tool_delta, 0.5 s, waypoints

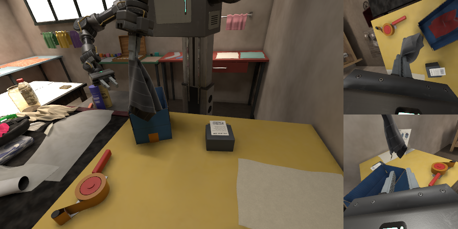R -305 278 709, 66 26 -71, -73 0 -68, 30. L -137 119 549, -23 94 -25, 63 34 70, 2. Base. Camera 1366, -4 54 84, 100 8 0

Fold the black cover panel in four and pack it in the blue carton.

R500500501500499500500 L499500500500500501503 B536505657
